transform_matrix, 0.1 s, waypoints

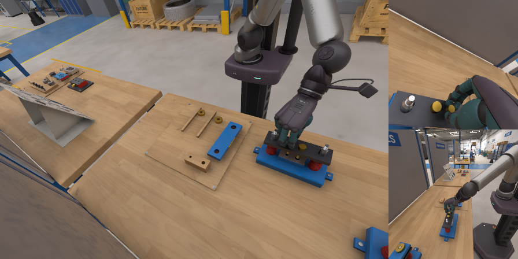R 510 328 108, 6 4 -100, 95 -31 4, 8, tips 15 35 125, 24 58 126, 6 58 125, -10 42 57, -21 41 52. Base. Camera 905 339 575, -48 -48 -73, -56 81 -17
matrix: 0.308 0.950 0.056 0.510 0.950 -0.310 0.040 0.328 0.055 0.041 -0.998 0.108; gripper: 0.008; thumb: 0.015 0.035 0.125; index: 0.024 0.058 0.126; middle: 0.006 0.058 0.125; ring: -0.010 0.042 0.057; little: -0.021 0.041 0.052
base: 0.000 0.000 0.000

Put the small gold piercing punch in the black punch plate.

matrix: 0.308 0.950 0.056 0.510 0.950 -0.311 0.038 0.328 0.053 0.041 -0.998 0.107; gripper: 0.016; thumb: 0.015 0.031 0.125; index: 0.024 0.063 0.126; middle: 0.006 0.063 0.125; ring: -0.011 0.043 0.058; little: -0.022 0.041 0.053
